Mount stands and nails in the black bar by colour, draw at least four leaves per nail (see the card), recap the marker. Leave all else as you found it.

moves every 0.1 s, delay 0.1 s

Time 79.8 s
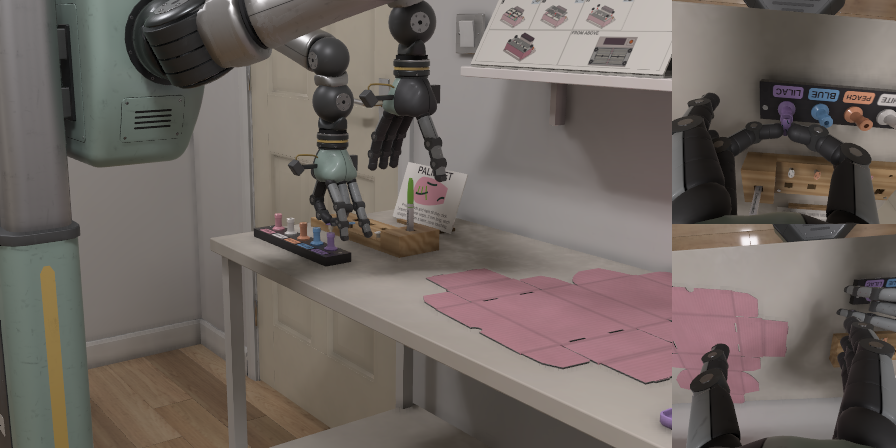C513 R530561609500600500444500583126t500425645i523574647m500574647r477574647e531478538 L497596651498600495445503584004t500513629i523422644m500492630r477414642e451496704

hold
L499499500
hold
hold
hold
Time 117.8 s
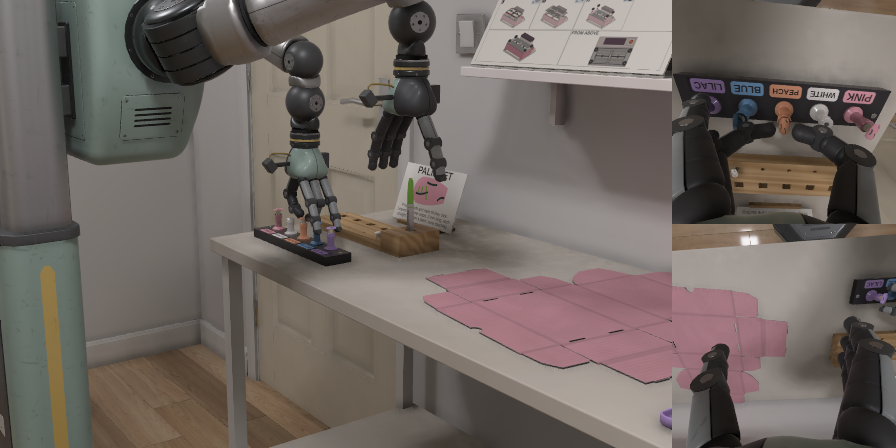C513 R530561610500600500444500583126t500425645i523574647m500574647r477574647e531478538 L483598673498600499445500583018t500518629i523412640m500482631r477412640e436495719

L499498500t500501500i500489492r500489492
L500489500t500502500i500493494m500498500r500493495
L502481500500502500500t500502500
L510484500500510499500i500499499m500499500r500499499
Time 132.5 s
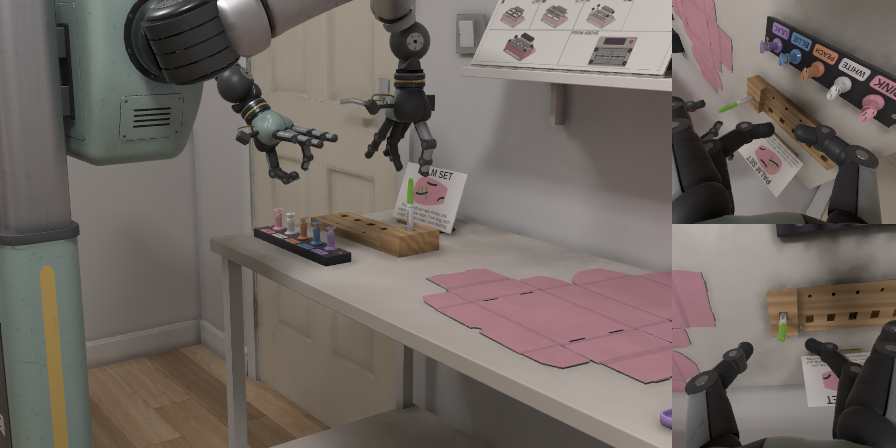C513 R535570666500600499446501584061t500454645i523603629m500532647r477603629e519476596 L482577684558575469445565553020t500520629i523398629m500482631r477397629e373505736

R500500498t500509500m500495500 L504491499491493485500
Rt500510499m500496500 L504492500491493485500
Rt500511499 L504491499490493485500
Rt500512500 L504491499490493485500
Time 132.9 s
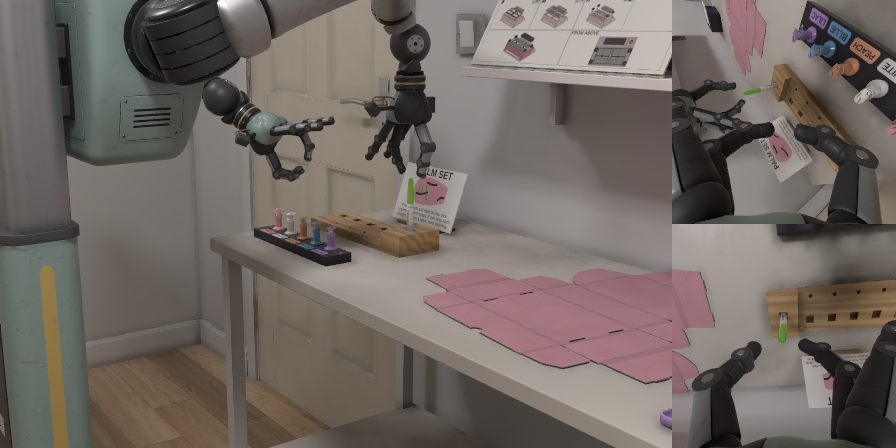C513 R535571666500600500446500584041t500466645i523603629m500524646r477603629e520477595 L485572684578553467458583536020t500520629i523398629m500482631r477397629e362510734

Rt500509498i500499501m500486496r500499501 L504491499491494486500
Rt500500501i500499500m500499500r500499500 L505491498490494485500
Rt500501500m500503501 L505491498490493485500
Rt500502501i500501499r500501499 L505491498491493485500
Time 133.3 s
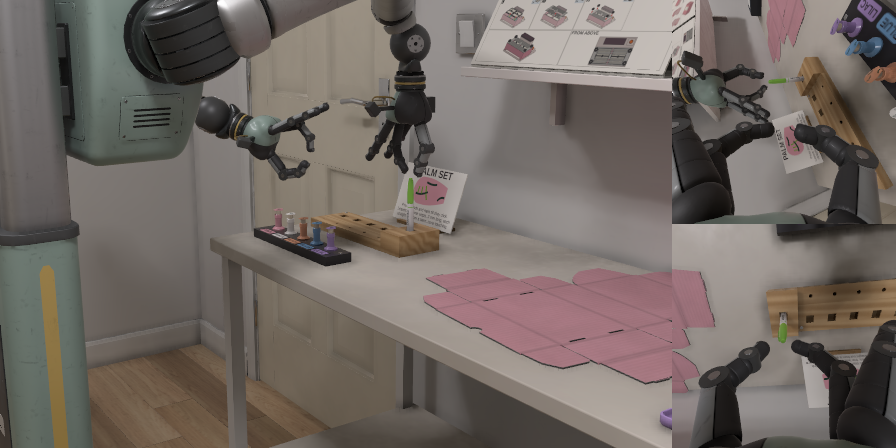C513 R535571666500600500446500584027t500473645i523601631m500517645r477601631e520477595 L487568684590531469474595519020t500520629i523398629m500482631r477397629e357515732

Ri500502498r500502498 L505491499491493485500e512514502
Rt500502500m500501500 L505492499491493486500e515515503
Ri500504496r500504496 L504492499492494488500
Ri500503497r500503497 L503494498493495490500
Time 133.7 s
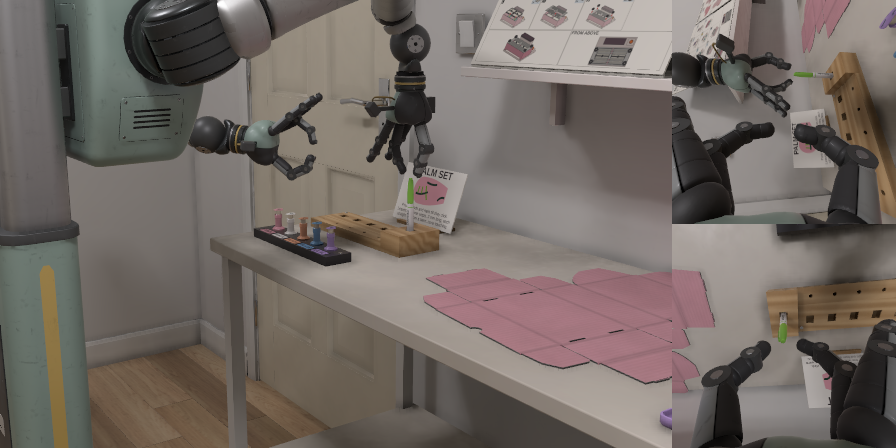C513 R535571666500600500446500584029t500475645i523599633m500522647r477599633e520477595 L489564684597508475493600504020t500520629i523398629m500482631r477397629e360521733

Ri500503498r500503498 L502496498496497494500
hold
Ri500504496r500504496 L500498499
Ri500502498r500502498
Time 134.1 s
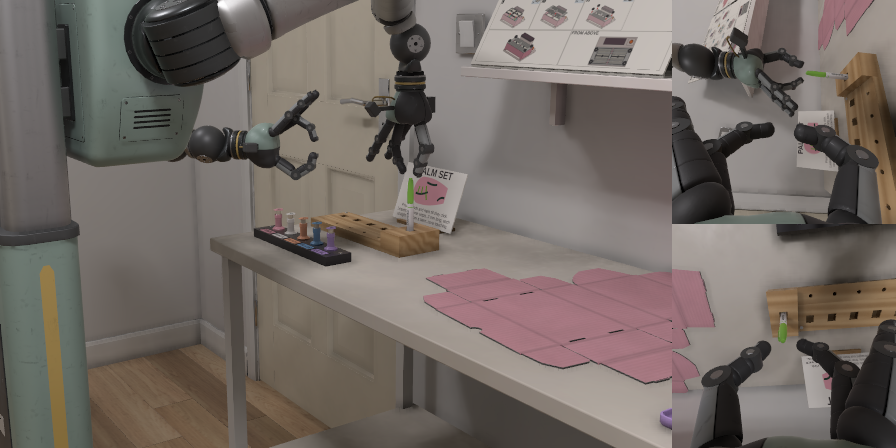C513 R535571666500600500446500584029t500476645i523600631m500522647r477600631e520477595 L490563684598500479500600498020t500520629i523398629m500482631r477397629e364525733

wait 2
R500499498 L500499498
L501499497
R500499497
R500499498 L500499498
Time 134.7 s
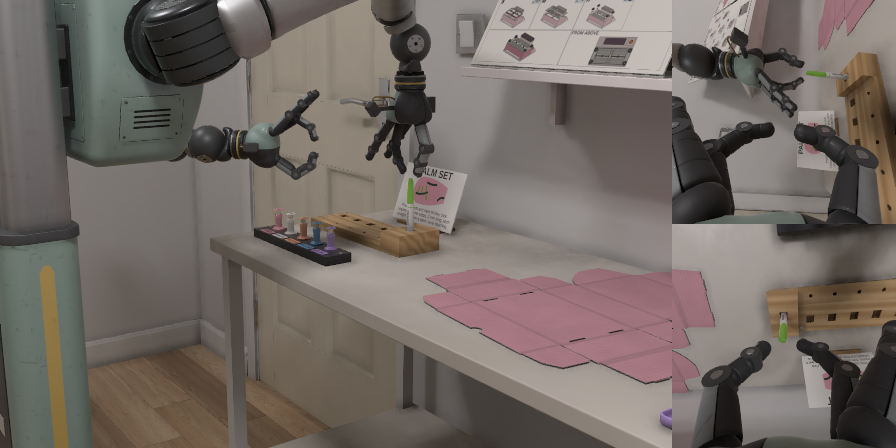C513 R535571666500600500446500584029t500476645i523602629m500522647r477602629e520477595 L490563684598500479500600498020t500520629i523398629m500482631r477397629e364525733

hold
hold
Lt500502503i500501501m500498502r500501501
Lt500513512i500508506m500486511r500508506
Lt500531517i500518512m500466517r500518512
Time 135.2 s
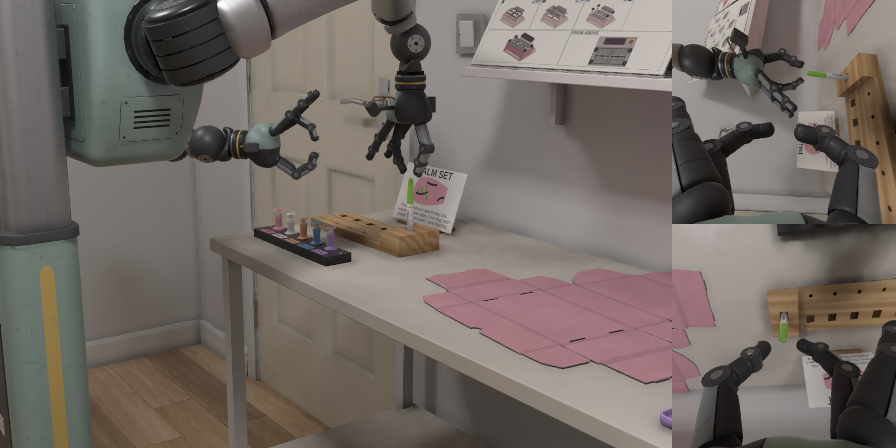C513 R535571666500600500446500584029t500476645i523602629m500522647r477602629e520477595 L490563684598500479500600498021t500520629i523398629m500482631r477398629e364525733

Lt500544515i500524515m500457514r500524515
Lt500541506i500521511m500462505r500520511
Lt500529499
Lt500516497m500487498
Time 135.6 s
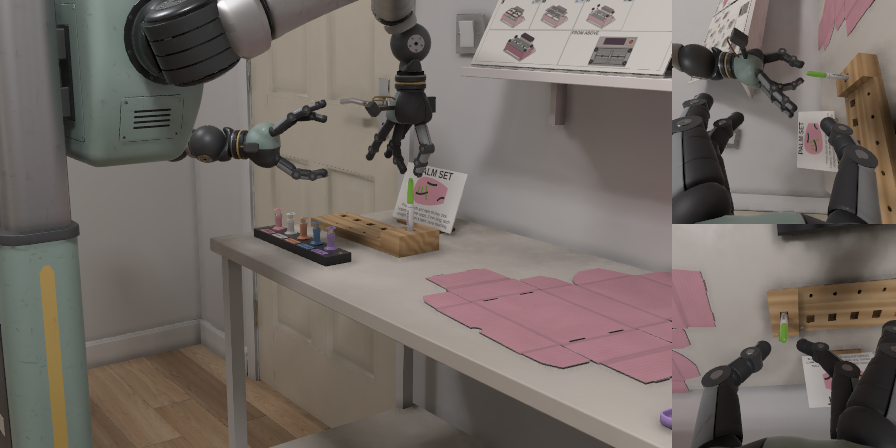C513 R535571666500600500446500584029t500476645i523602629m500522647r477602629e520477595 L490563684598500479500600498103t500560648i523420644m500439649r477420644e364525733

Li500502501
Lm500496499
R500504498
R500512498
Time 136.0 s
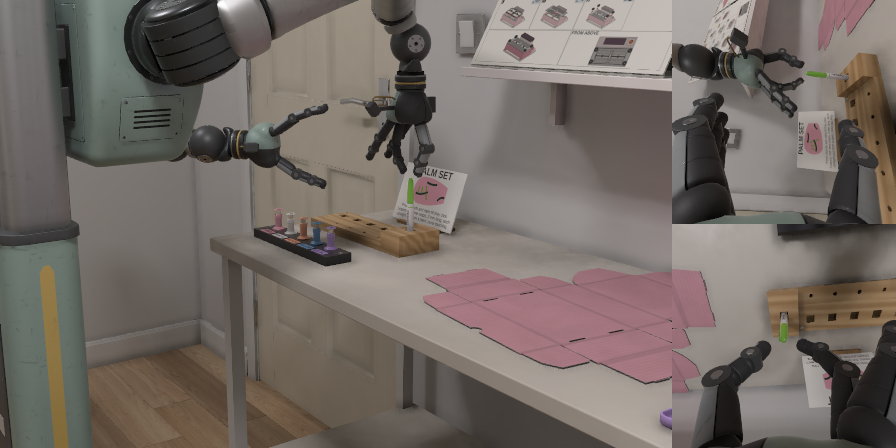C513 R535571666500600500446500584029t500476645i523602629m500522647r477602629e520477595 L490563684598500479500600498126t500575645i523426646m500427647r477425646e364525733

R501519499501499500500
R501521499
R500519499
R499517499
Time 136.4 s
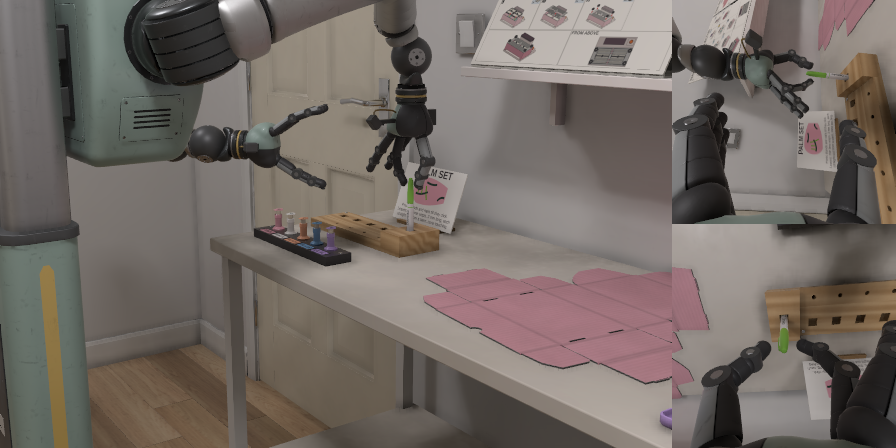C513 R535578666500600500445500583029t500476645i523602629m500522647r477602629e521481596 L490563684598500479500600498126t500576645i523426647m500426647r477425646e364525733

R499511498
R500505498
hold
hold
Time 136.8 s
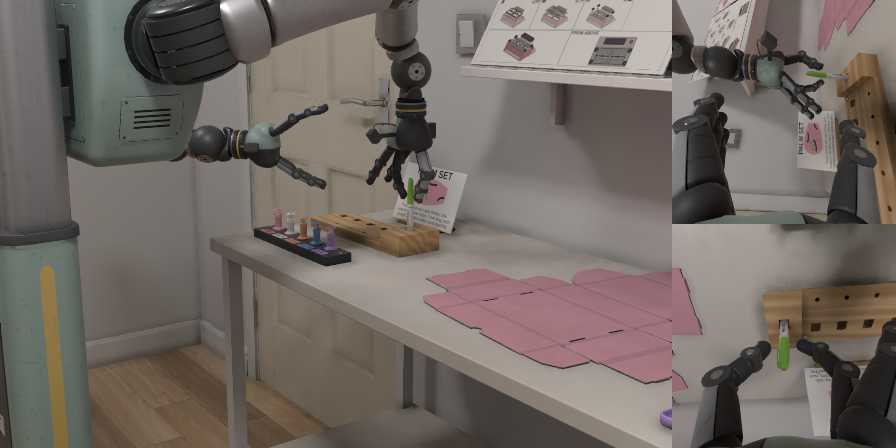C513 R535583666501600500445500584029t500476645i523602629m500522647r477602629e522484596 L490563684598500479500600498126t500576645i523426647m500426647r477425646e364525733

hold
R498499498
Rt500502500m500498500
Rt500505500m500495500
R499499499
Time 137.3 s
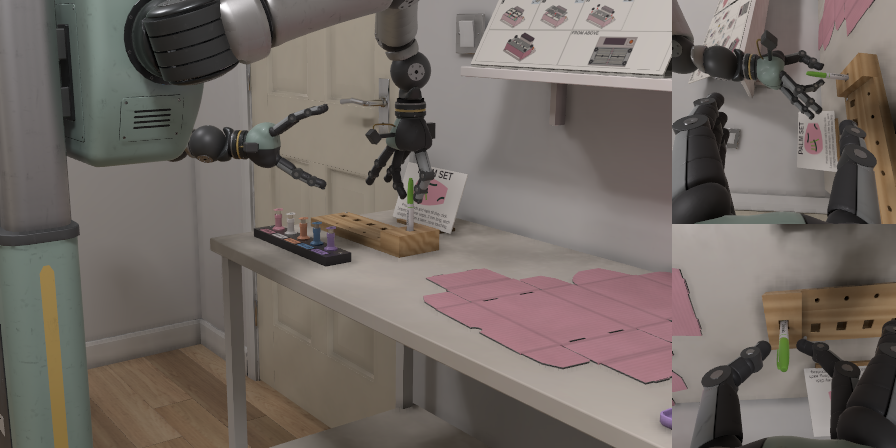C513 R535583666501600500445500583029t500476645i523602629m500522647r477602629e522484596 L490563684598500479500600498126t500576645i523426647m500426647r477425646e364525733

Rt500505500m500495500
Rt500505500m500495500
Rt500505500m500495500
Rt500505500m500495500
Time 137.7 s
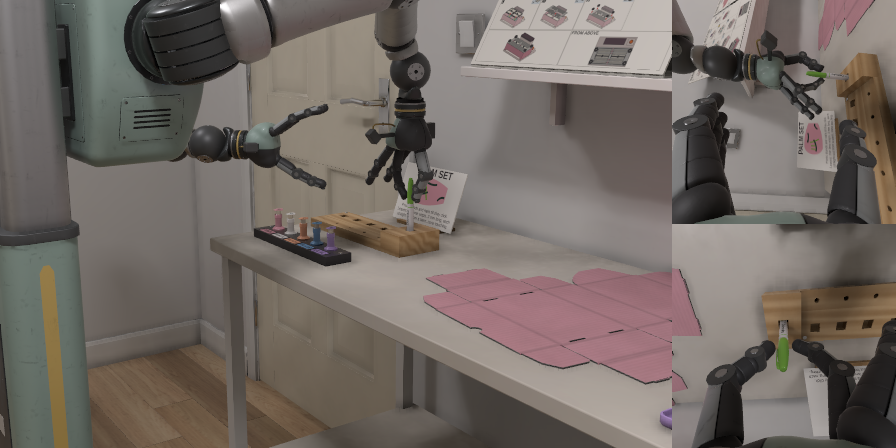C513 R535583666501600501445500583019t500481645i523602629m500517647r477602629e522484596 L490563684598500479500600498126t500576645i523426647m500426647r477425646e364525733

Rt500505500m500495500
Rt500502500m500499500
Rt500504498i500499501m500493497r500499501
Rt500508496i500494505m500485493r500494505
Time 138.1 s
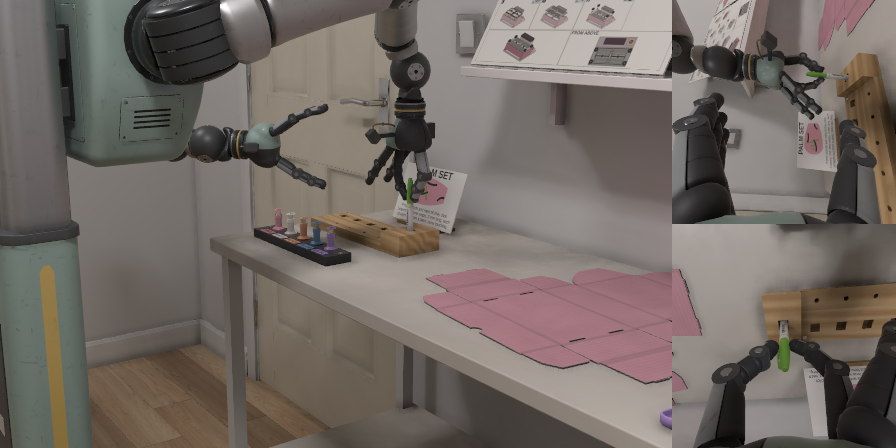C513 R535583666501600501445500583011t500485645i523602629m500513647r477602629e522484596 L490563684598500479500600498126t500576645i523426647m500426647r477425646e364525733

Rt500512494m500480490
Ri500494505m500482492r500494505
Ri500494505m500482492r500494505
Ri500493505r500493505
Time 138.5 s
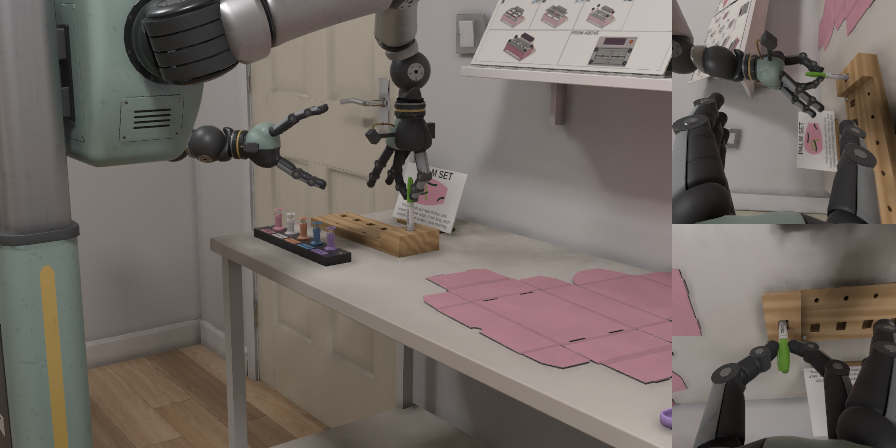C513 R535583666500600501445500583007t500487644i523596635m500511646r477596635e522484596 L490563684598500479500600498126t500576645i523426647m500426647r477425646e364525733

Ri500493505r500493505
R500497498i500494504r500494504 Lt500498500i500502500m500502500r500502500
R500489498i500494504r500494504 L501499498t500494500i500505500m500505500r500506500
R499480498 L502499498t500491500i500508500m500508500r500509500
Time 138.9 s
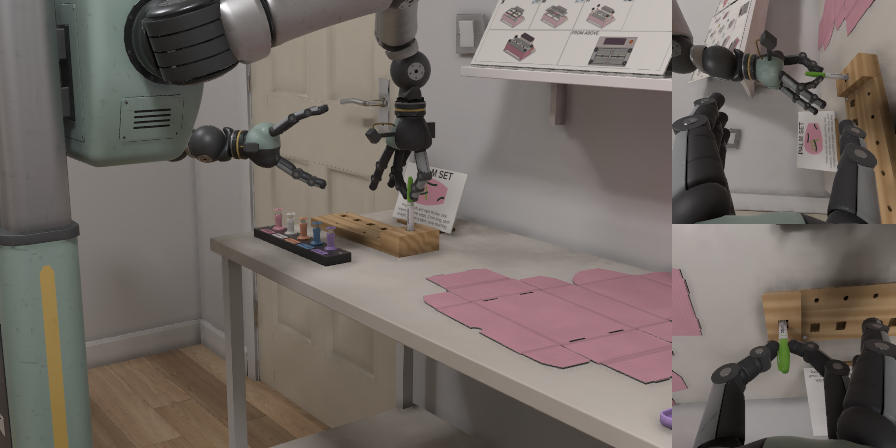C513 R535583666500600501445500583007t500487644i523588640m500511646r477588640e522484596 L490563684598500479500600498126t500575645i523428647m500428647r477427647e364525733

R499475498e494484501 L502499498t500490500i500510500m500510500r500510500
R499471498 L502499498t500490500i500510500m500510500r500510500
R498466498503501501500 L502499498t500492500i500511500m500511500r500510500
R496465498507503502500 L503499498t500493500i500511500m500511500r500511500
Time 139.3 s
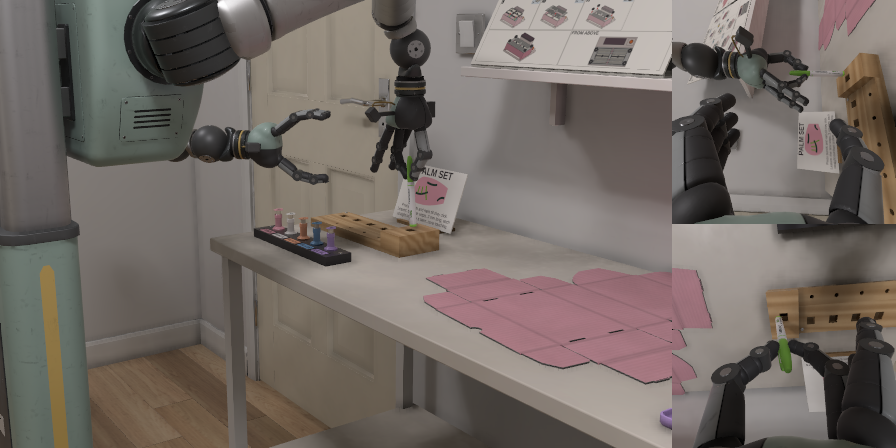C513 R535571666500600501445499583007t500487644i523585642m500511646r477585642e521478595 L491563684598500479500600498106t500563646i523440647m500440647r477440647e365525733

R495477496514505503500 L503499497t500494499i500511500m500511500r500511500
R493492495520506504500 L502499497t500494499i500511500m500511500r500511500
R492499495523507505500 L503499498t500493499i500511500m500511500r500511500
R491500496523508506500 L503499498t500492500i500512500m500511500r500511500
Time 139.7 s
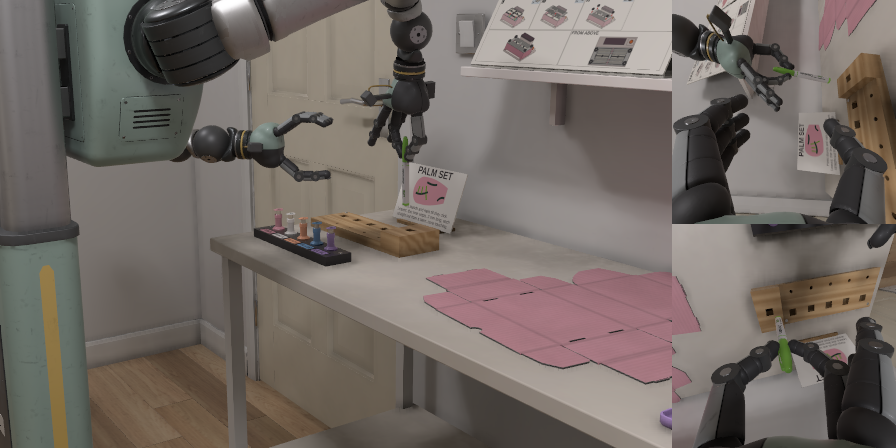C513 R532563665497597525452477585007t500487644i523585642m500511646r477585642e528476578 L493563683598500479500600498085t500556645i523453647m500453647r477453647e366526733

R490500497523508506500e517526445 L502500499t500491500i500512500m500512500r500512500
R489500497523508505500e512527448 L501500499t500490500i500512500m500512500r500512500
R490500497523507505500e508531451 L501499498t500490500i500511500m500512500r500512500
R490501496524507505500e504535453 L502499498t500490500i500506500m500507500r500511500
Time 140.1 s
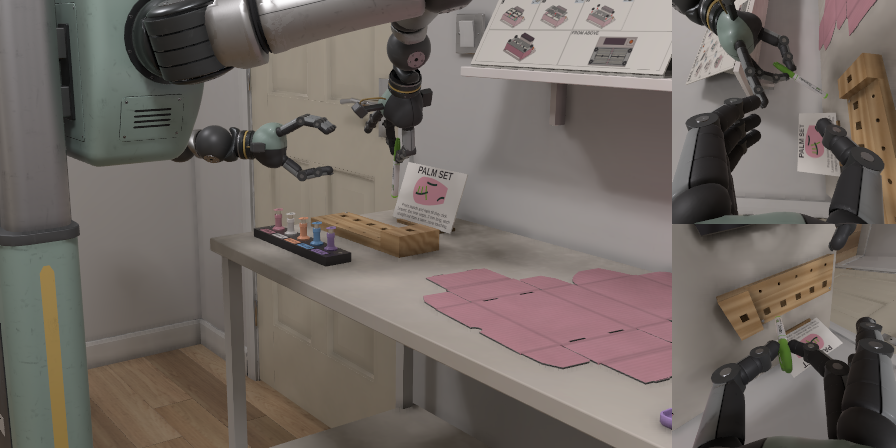C513 R528563665496583556465446577007t500487644i523585642m500511646r477585642e535486554 L494563683598500479500600498062t500546645i523467647m500467647r477467647e367526733

R490501497524508505500e501536456 L503499498t500490500i500506500m500505500r500505500
R490501497523508505500e498537461 L502499498t500489500i500505500m500504500r500504500
R490501498524507505500e496537465 L502499499t500488500
R489502498524507505500 L502500499t500498500i500501500
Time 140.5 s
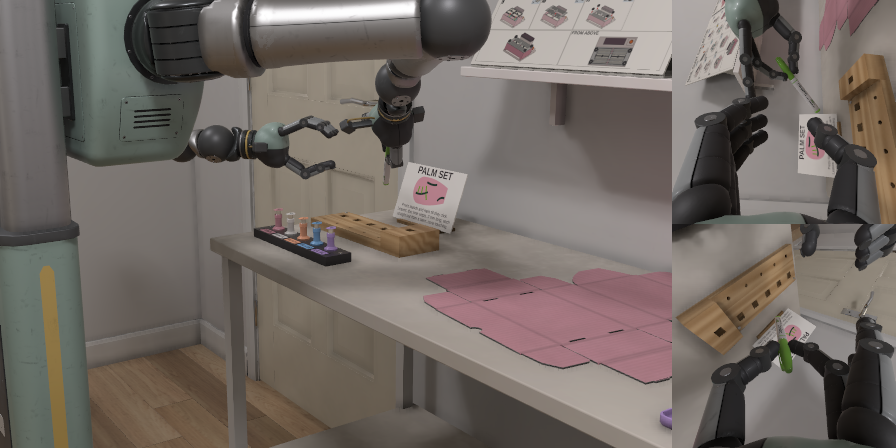C513 R524563665499558581478421557007t500487644i523585642m500511646r477585642e535502535 L495563682598500479500600498044t500535645i523474647m500474647r477474647e368526733

R489501498524507505500 L502499499t500496499i500503499m500504499r500503499
R490501498524507505500 L502499499i500500499m500501500r500500499
R490501499524508505500 L502499499t500494500
R489501500523508505500 L502499499t500499500i500499500r500499500
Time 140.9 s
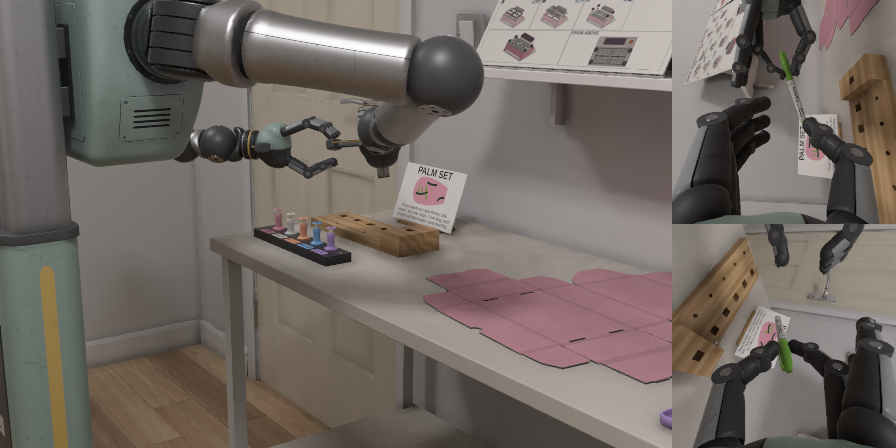C513 R521564664505531595488406532007t500487644i523585642m500511646r477585643e532518524 L496563682598500479500600498037t500531645i523476646m500476646r477477646e370527733

R489502500524508505500e492544511 L502499499t500495499i500503500m500502499r500502500
R490502500523507504500 L502499499t500499500i500500501m500499500r500500501
R490502500519506503500 L502500499t500498499m500501499
R493500500514505502500 L501499498t500499500m500499500
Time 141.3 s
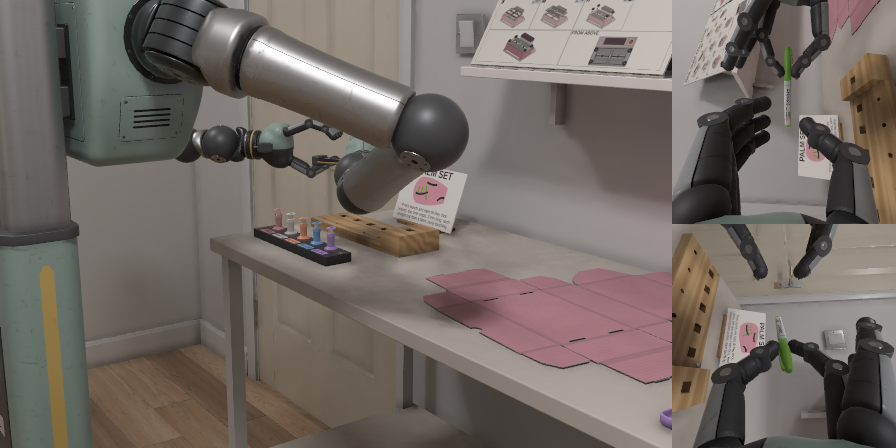C513 R517564664517496599497400497007t500487644i523585642m500511646r477585643e528536527 L497563682598500479500600498033t500527644i523477647m500476646r477476647e371527734

R495499500508503501500 L500499499
L500499499
R499499500501500500500 Lt500500501
hold
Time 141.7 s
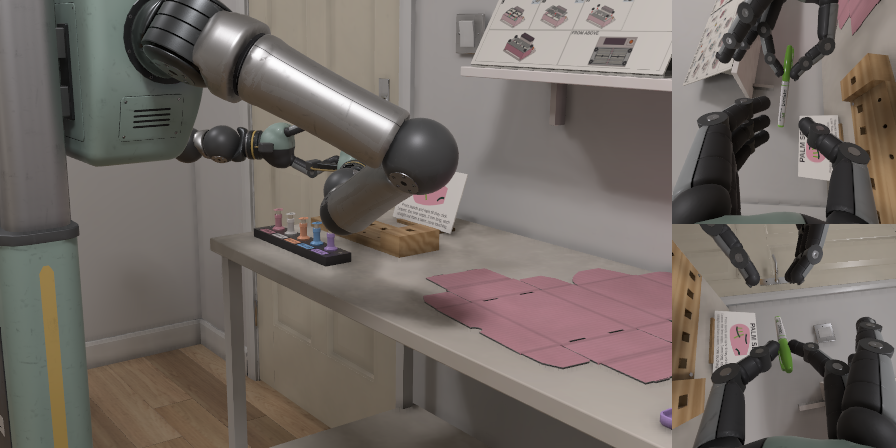C513 R515564664521487597498401487007t500487644i523585642m500511646r477585643e526544530 L498563682598500479500600498033t500526644i523476647m500476646r477476647e372527734

hold
hold
L498499500
R498499500 L498500500
hold
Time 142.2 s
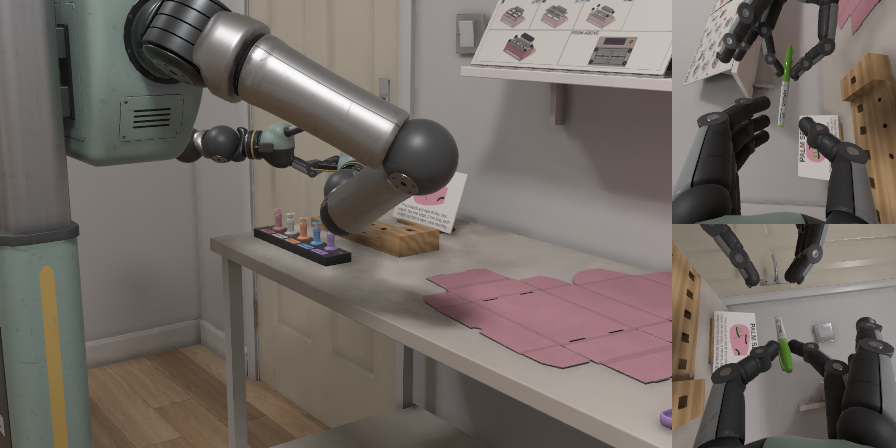C513 R515564664521487597498401487007t500487644i523585642m500511646r477585643e526544531 L498563682598500479500600498033t500527645i523476647m500476646r477476647e371527734

hold
hold
L507499497501500500500
L514498495502500499500
L515498495
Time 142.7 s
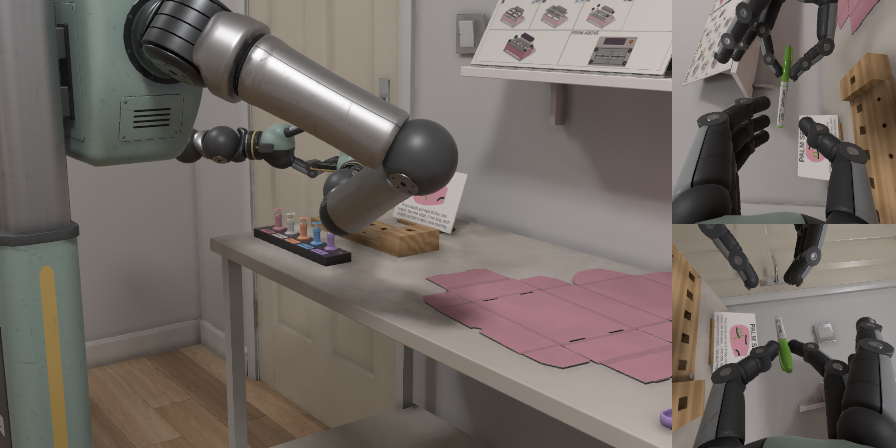C513 R515564665520487597498401487007t500487644i523585642m500511646r477585643e526544531 L499563682598500479500600499033t500527645i523476647m500476646r477476647e372528734

L513499495501500500500
L507499496
hold
hold
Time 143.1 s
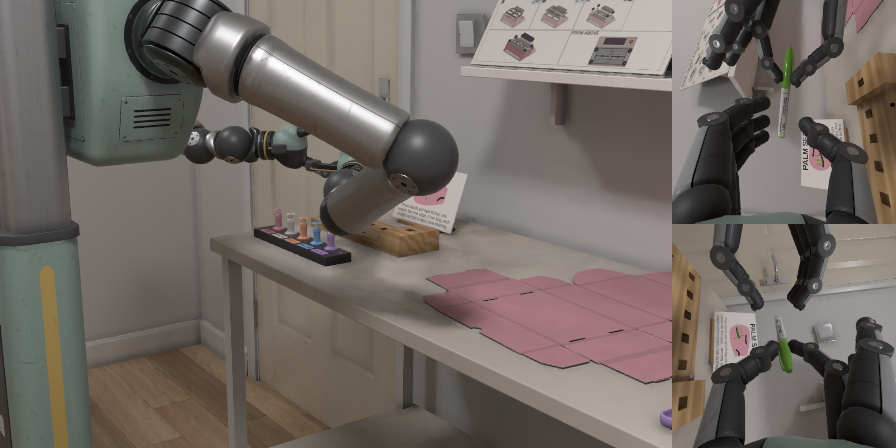C513 R515564665520487597498401487007t500487644i523585642m500511646r477585643e526544531 L504563680598500479501600501033t500527645i523476647m500476646r477476647e378530734

L506499498t500498500i500502500m500501501r500502500
L515499498t500497499i500502499m500501500r500502499
L519499497501500500500t500493498i500504499m500503499r500504499e521500501
L519499497t500499500i500501500m500501500r500501500
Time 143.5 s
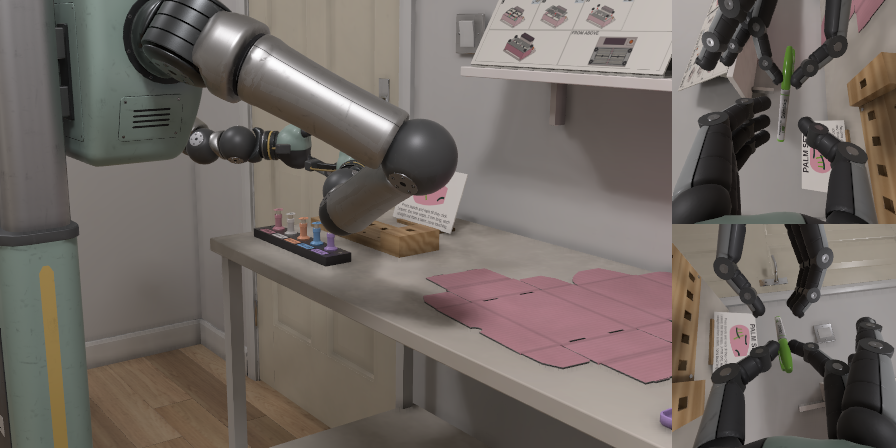C513 R515564665520487597498401487007t500487644i523585642m500511646r477585643e526544531 L507563680598500479501600500032t500525645i523477647m500476647r477477647e381530734

Rt500510496m500481491 L517498497501499500500
L513498497
L507499497i500499500
hold
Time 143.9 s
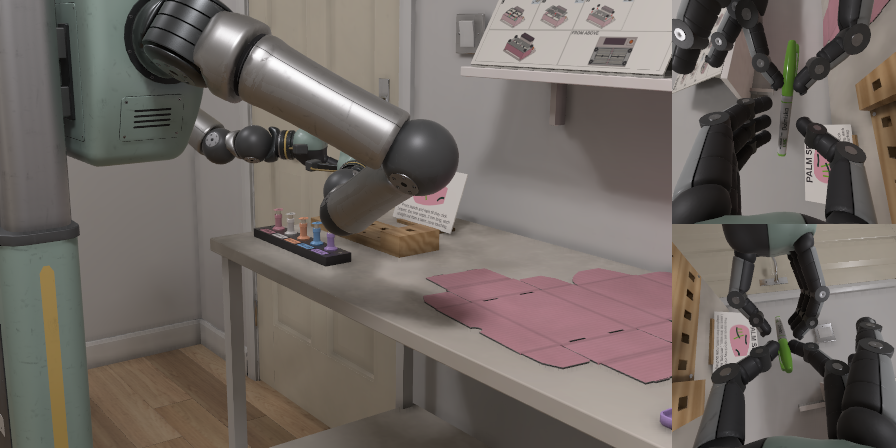C513 R515564665520487597498401487007t500487644i523585642m500511646r477585643e526544531 L514562679598500479501600502029t500524645i523478647m500477647r477478647e389531733

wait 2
L499499500
Lt500498500i500502500m500502500r500502500
L499499500t500495500i500505500m500505500r500505500
Lm500505500r500505500
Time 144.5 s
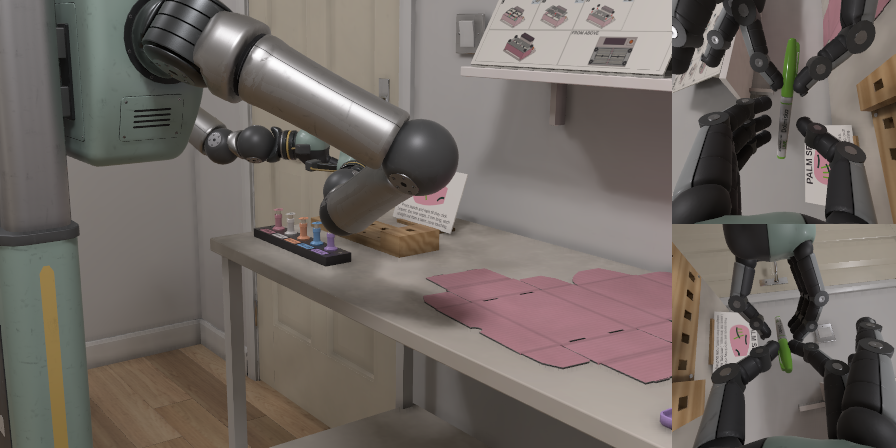C513 R515564665520487597498401487007t500487644i523585642m500511646r477585643e526544531 L516562679598500479500600502028t500523645i523478647m500478647r477479647e389531733

Lt500495500i500505500m500505500r500505500
Lt500495500i500505500m500505500r500505500
Lt500495500i500505500m500505500r500505500
Lt500495500i500505500m500505500r500505500
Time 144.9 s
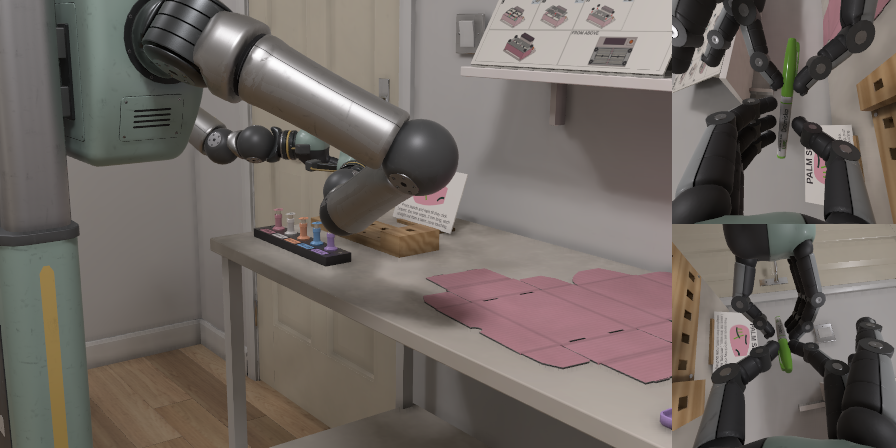C513 R515564665520487597498401487007t500487644i523585642m500511646r477585643e526544531 L516562679598500479501600502016t500518645i523484647m500484647r477485647e389531733

Lt500495500i500505500m500505500r500505500
Lt500499500i500505500m500505500r500506500
Lt500498499i500501499m500501499r500501499
Lt500494498i500502499m500502499r500502499
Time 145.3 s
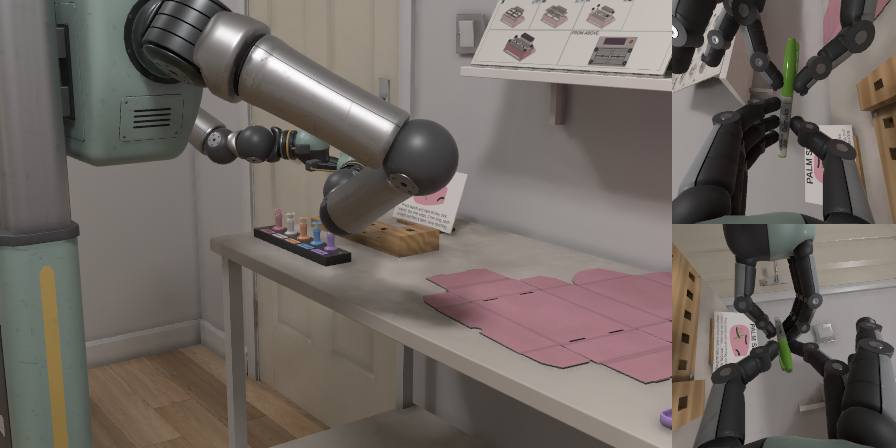C513 R515564665520487597498401487007t500487644i523585642m500511646r477585643e526544531 L516562679598500479501600502010t500516646i523488647m500488647r477489648e389531733

Lt500490496i500503498m500503498r500503498
Lt500489496i500505498m500505498r500505498
hold
Lr500506498
Li500505498
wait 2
Rt500518492i500502499m500469482r500502498 Lt500482491i500510496m500510496r500510496
Rt500528483m500457467 Lt500471483i500516493m500516493r500516493
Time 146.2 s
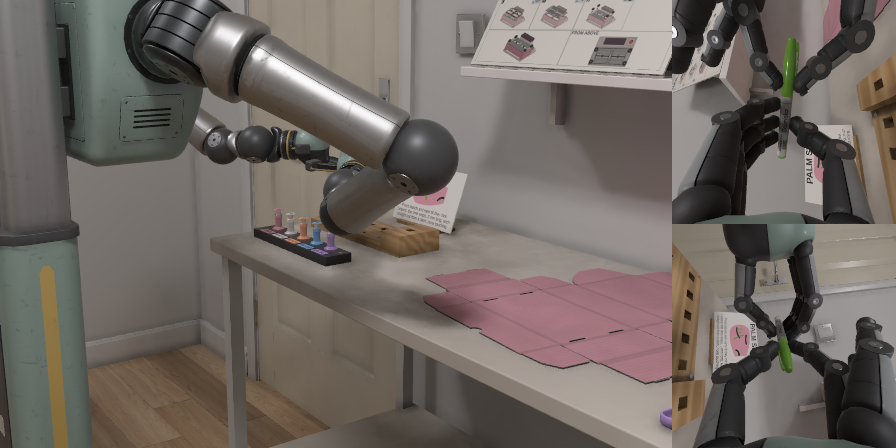C513 R515564665520487597498401487007t500487644i523585642m500511646r477585643e526544531 L516562679598500479501600502008t500514645i523488646m500488647r477489647e389531733

Rt500531482i500502499m500455464r500500499 Lt500467479i500519492m500519492r500519491
Rt500531481i500503498r500496502 Lm500519491
R499500494i500502499m500455464r500494503 Lr500519491
R498500489t500530482r500494503
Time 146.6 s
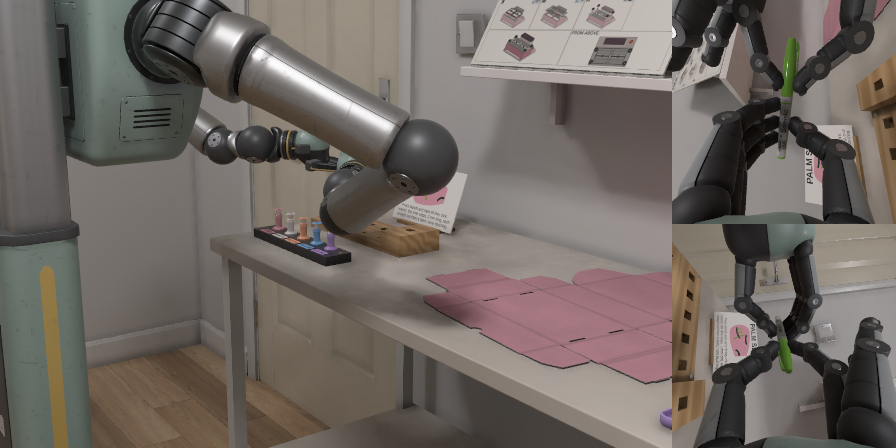C513 R515564664520487597498401487005t500488644i523588641m500510646r477584642e526544531 L516562679598500479501600502006t500513644i523489646m500489646r477489646e389531733

R497500487r500495502 Li500518491
R496500485
R496500486
R497500487
